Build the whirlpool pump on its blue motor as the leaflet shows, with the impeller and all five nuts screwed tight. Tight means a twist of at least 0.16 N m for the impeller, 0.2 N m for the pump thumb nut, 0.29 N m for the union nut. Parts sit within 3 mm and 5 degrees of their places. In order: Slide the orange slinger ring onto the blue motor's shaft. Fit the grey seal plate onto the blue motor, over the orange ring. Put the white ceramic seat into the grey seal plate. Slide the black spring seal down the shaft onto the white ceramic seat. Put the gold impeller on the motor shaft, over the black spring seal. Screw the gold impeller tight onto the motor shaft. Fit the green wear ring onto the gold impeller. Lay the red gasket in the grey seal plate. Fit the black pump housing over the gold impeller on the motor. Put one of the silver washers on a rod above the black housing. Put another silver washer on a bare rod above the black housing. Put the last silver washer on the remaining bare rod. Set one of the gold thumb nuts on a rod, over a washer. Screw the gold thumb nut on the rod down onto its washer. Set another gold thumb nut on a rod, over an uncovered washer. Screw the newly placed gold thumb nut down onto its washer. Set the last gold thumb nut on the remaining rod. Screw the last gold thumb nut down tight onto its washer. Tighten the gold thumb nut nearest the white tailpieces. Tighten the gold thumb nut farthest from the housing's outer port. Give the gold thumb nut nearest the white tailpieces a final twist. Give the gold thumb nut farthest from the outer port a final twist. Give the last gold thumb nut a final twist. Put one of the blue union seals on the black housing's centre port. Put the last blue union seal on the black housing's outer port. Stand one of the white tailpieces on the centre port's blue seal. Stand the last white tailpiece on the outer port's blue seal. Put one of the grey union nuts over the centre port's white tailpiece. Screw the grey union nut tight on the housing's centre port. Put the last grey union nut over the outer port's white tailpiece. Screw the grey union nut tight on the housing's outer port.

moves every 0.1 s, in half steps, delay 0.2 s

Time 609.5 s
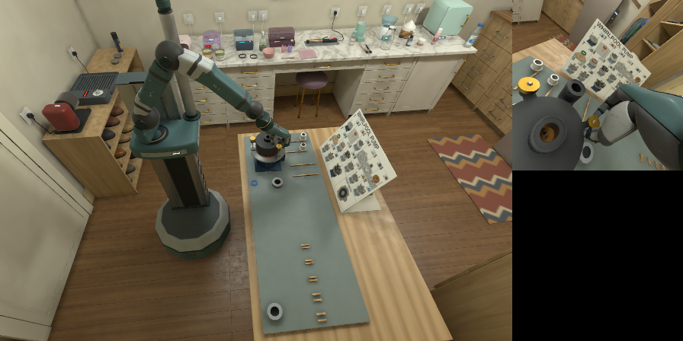C552 R528711459500600500599500488016t517526624i515567625m507545569e427608467

Rt486508500i513493500
Rt494509499i506492499
Rt503511499i498490498
Rt509513499i493487497
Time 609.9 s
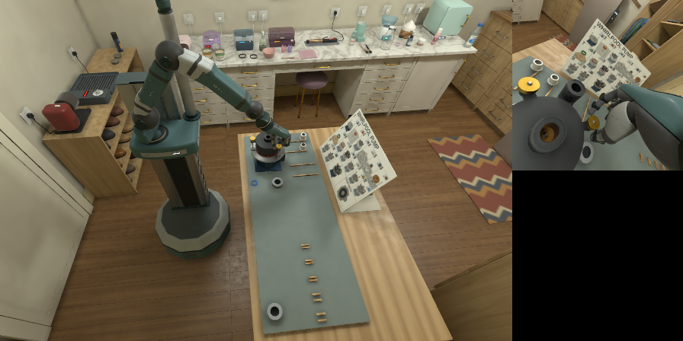C552 R528711459500600500599500488009t500530624i530563625m507545569e427608467

Rt512508500
hold
Rt511508499i495491497
R500502500t511509498
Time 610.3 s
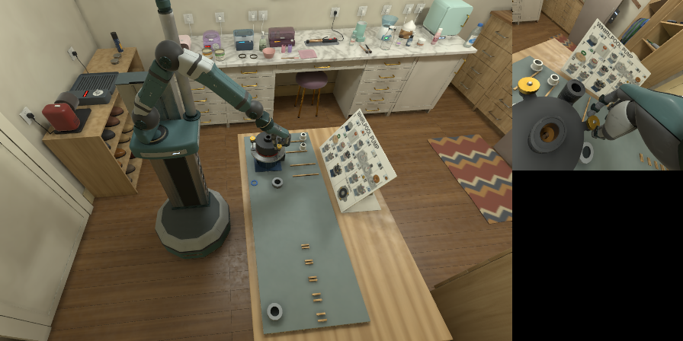C552 R528711459500600500599500488003t503534625i528559626m507545569e427608467

Ri494491496
Rt511510497
Rt511511497i494490496
Rt511511496
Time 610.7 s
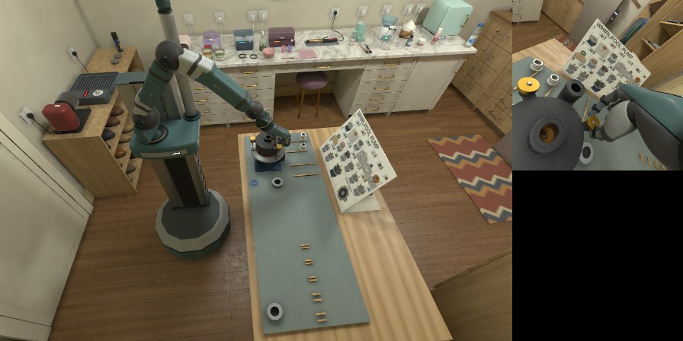C552 R528711459500600500599500488006t506532625i525561626m507545569e427608467

Rt510512496i496489496
Rt503500499i498501499
Rt501497500i500503500
Rt500496500i501504500
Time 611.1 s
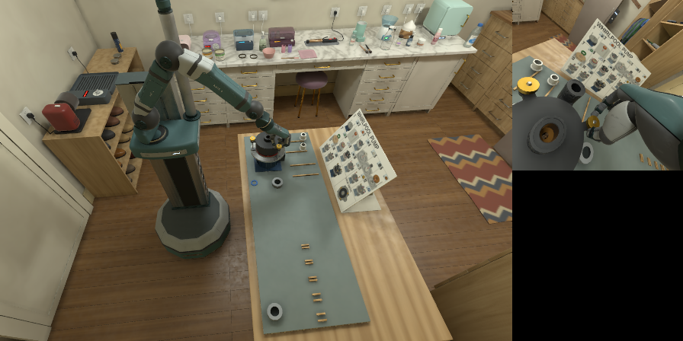C552 R528711459500600500599500488010t512529624i519563626m507545569e427608467

Rt498497500i503503500
Rt494500500i506500500
Rt490504500i509496500
Rt489506500i509494500
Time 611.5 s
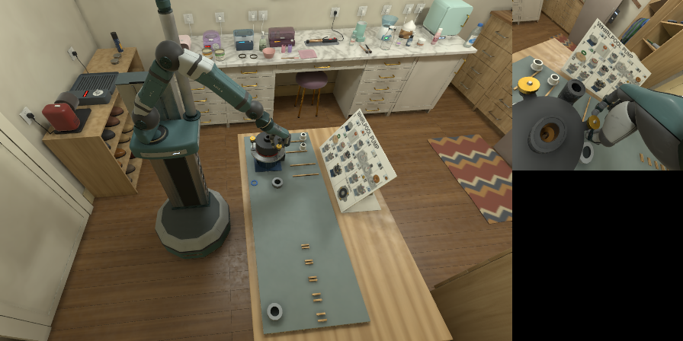C552 R528711459500600500599500488016t511526624i521568626m507545569e427608467

Rt494507500i506493500
Rt501509499i499492498
Rt508512499i494488497
Rt510513498i493487496
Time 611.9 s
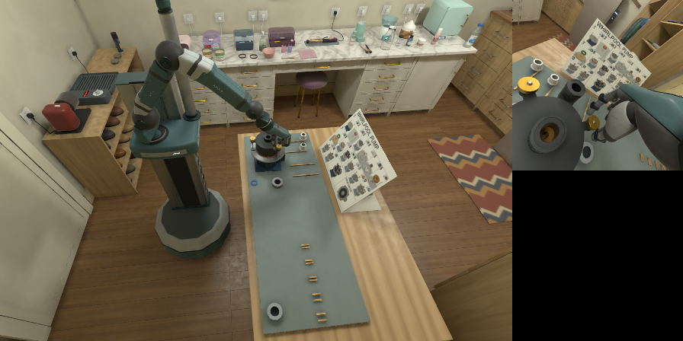C552 R528711459500600500599500488008t500531625i531562626m507545569e427608467

Rt511508499i495491497
Ri495491497
hold
hold
Ri496491497
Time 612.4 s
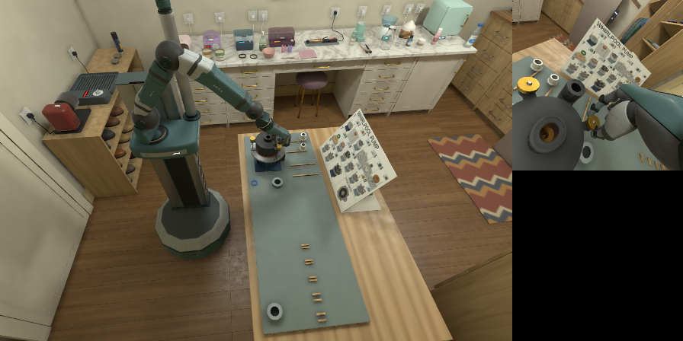C552 R528711459500600500599500488003t503534624i528559626m507545569e427608467

Rt510509499
hold
Rt510509498
Ri496490496
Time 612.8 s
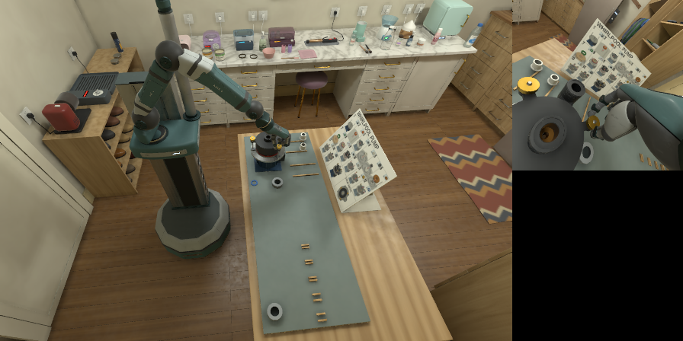C552 R528711459500600500599500488004t504533625i527559626m507545569e427608467

Rt505510498i497491497
Rt500503499i500498498
Rt496498500i503503500
Rt498497500i502504500
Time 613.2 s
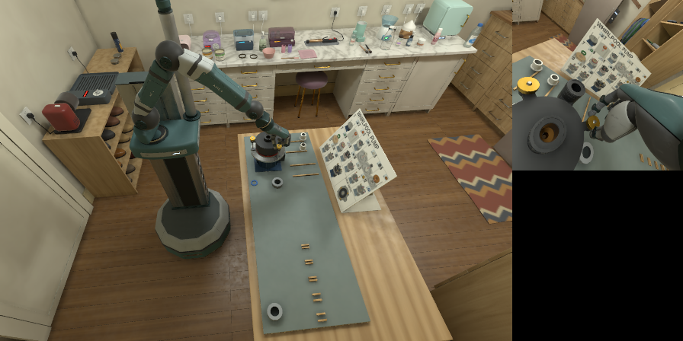C552 R528711459500600500599500488006t505532624i526560626m507545569e427608467

Rt503495500i498505500
Rt509494500i492506500
Rt512495500i488505500
Rt499500500i501500500
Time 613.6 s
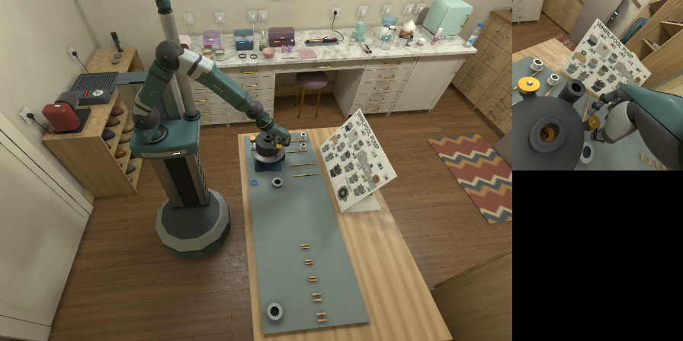C552 R528711459500600500599500488010t503530624i528564626m507545569e427608467

Rt500501500i499500500m500499502
Rt504499500i497501500m500499504
Rm500499504
Rt505500500i496500500m500499503
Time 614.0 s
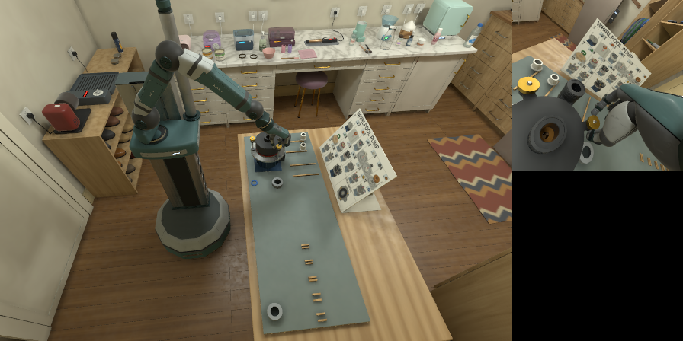C552 R528711459500600500599500488015t508527624i523567626m507545570e427608467

Ri498499500
hold
hold
Ri499499500
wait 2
Rt500497500i500502500
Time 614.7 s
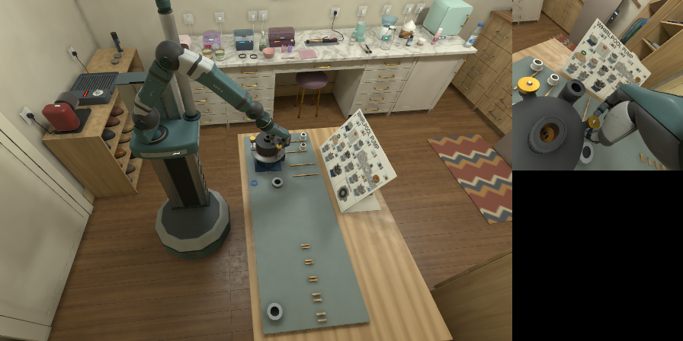C552 R528711459500600500599500488014t515526624i515568626m507543574e427608467

hold
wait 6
R497502500
R496504501
hold
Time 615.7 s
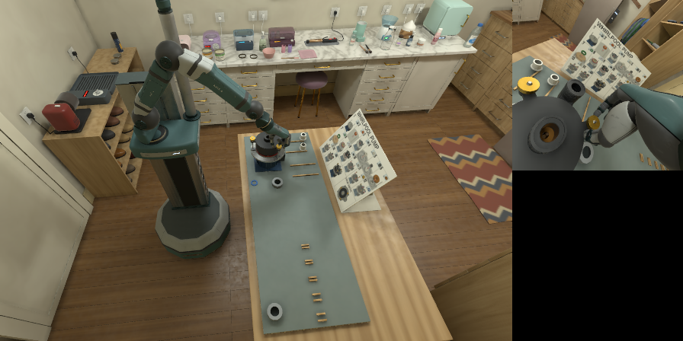C552 R528711459500600500599500488018t515523624i515570626m507543574e427608467

hold
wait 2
R501500499
hold
hold
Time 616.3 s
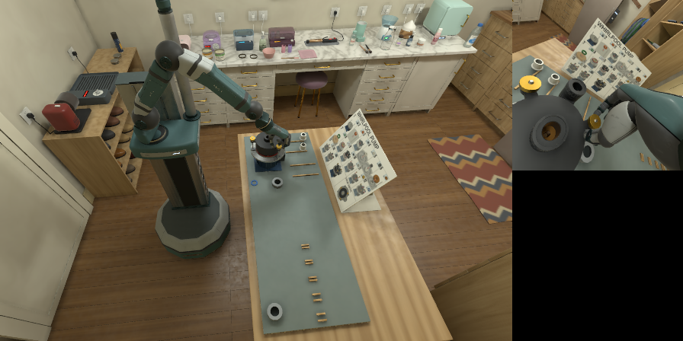C552 R527712459500600500599500488018t515524624i515570626m507543574e427608467

hold
Rt500506500i500493500
hold
Rt500506500i500493500
Rt500505500i500498499
Rt501503499i501493498
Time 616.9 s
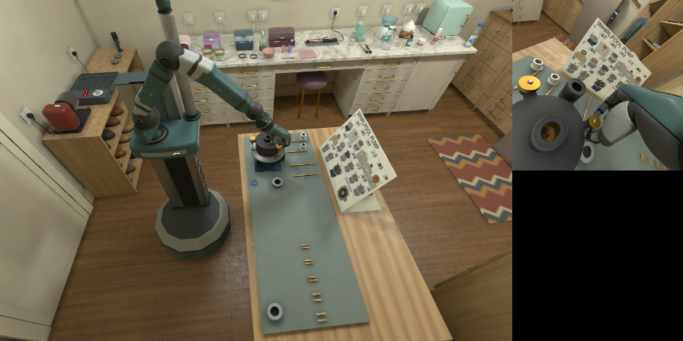C552 R528712459500600500599500488013t515527625i515566626m507543574e427608467

Rt501507498i502488497m500500498
Rt501511496i502484495m500500497
Rt501513496i502483495m500500497
Ri502484495m500500497
Rm500500497
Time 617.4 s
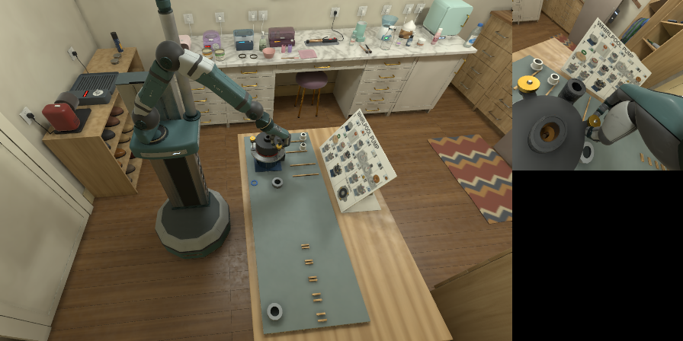C552 R528712459500600500599500488010t515529624i515564626m507543572e427608467

Rm500500497
Rm500500497
hold
Rm500500497
hold
Rm500500497
hold
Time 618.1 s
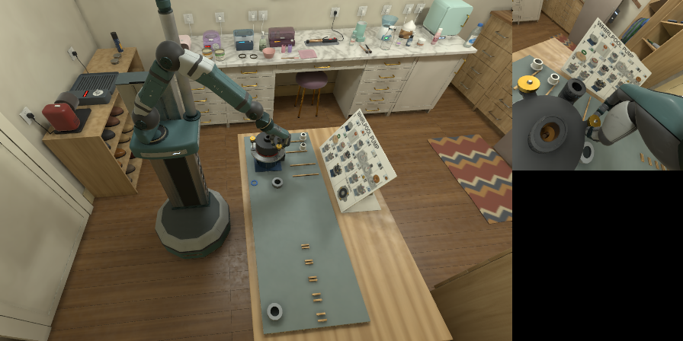C552 R528712459500600500599500488010t515529624i515564626m507544566e427608467

hold
Rm500501499
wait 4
Rt500507498i501493498m500500501
Rt500496500i500504500m500500502
Rt499495500i502505500m500500503
Rt493497500i506502500m500500503
Rt488502500i512498500
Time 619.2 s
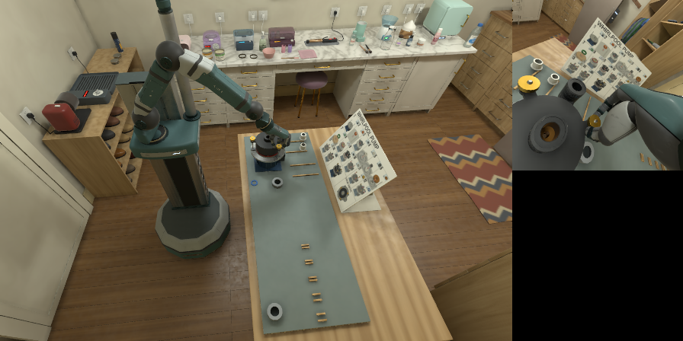C552 R528712459500600500599500488011t515529624i515565626m507545564e427608467

Rt485506500i513494500m500500502
Rt490508500i509493500
Rt499509500i502491499m500500502
Rt507513499i495487497
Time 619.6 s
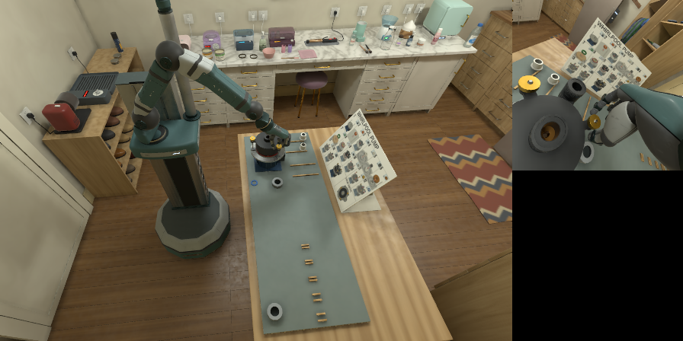C552 R528712459500600500599500488012t504528624i527566626m507545567e427608467

Rt511514498i493486496
Rt512508499i494489497
Rt512508499
Rt512508498i494489496m500500501
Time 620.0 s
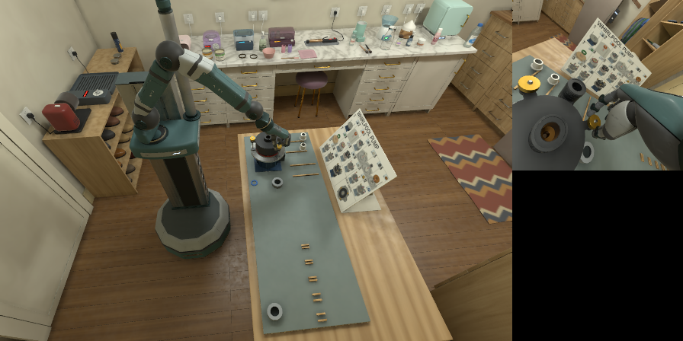C552 R528712459500600500599500488001t501536624i528559626m507545569e427608467

Rt512509497i494489495
Rt512510497i493488495
Rt512512496i494488495
Rt511513496i494487495
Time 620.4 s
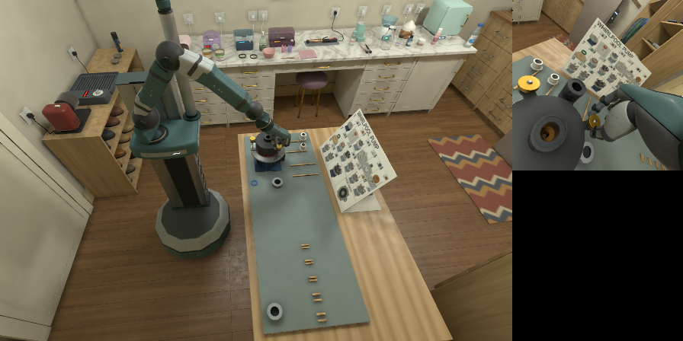C552 R528712459500600500599500488005t505533624i525561626m507544570e427608467

Rt510514495
hold
Rt502499499i499500499
Rt500495500i499504500
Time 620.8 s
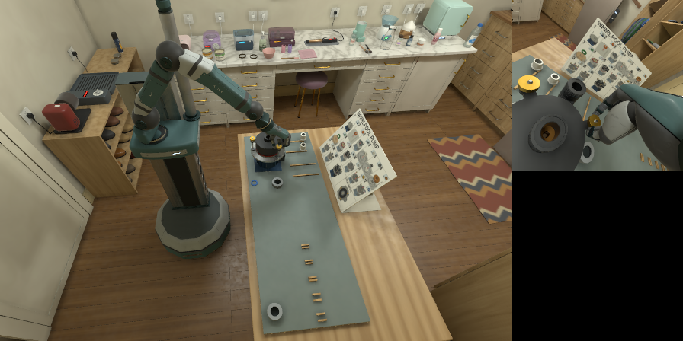C552 R528712459500600500599500488009t512530625i518564626m507545570e427608467

Ri500504500
Rt496497500i504502500
Rt490500500i510499500
Rt486505500i514495500
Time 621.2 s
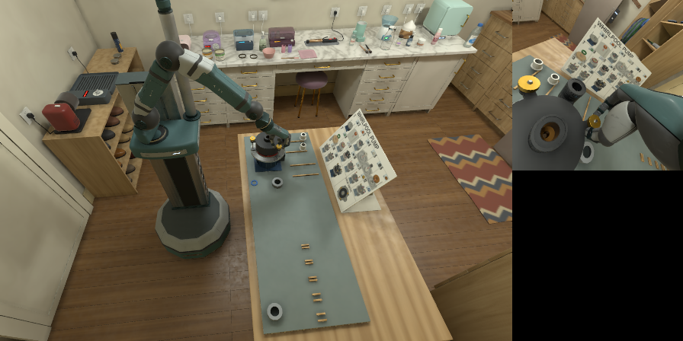C552 R528712459500600500599500488014t515527624i515568626m507545570e427608467

Rt487507500i512493500
Rt495509500i505492499
Rt504512499i497489498
Rt511514498i493486496
